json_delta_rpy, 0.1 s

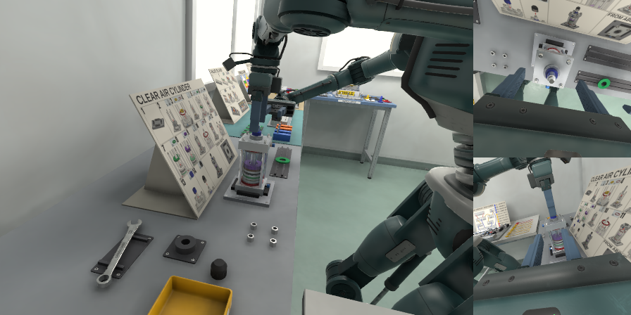R 424 -256 967, 12 99 -1, 99 -12 0, 34. L 447 -65 978, 1 0 -100, -4 -100 0, 94. Base. Camera 376 608 1143, 16 -92 -37, -98 -20 7

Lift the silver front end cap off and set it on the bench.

{"left": {"position": {"x": 0.2, "y": 0.6, "z": -8.8}}}
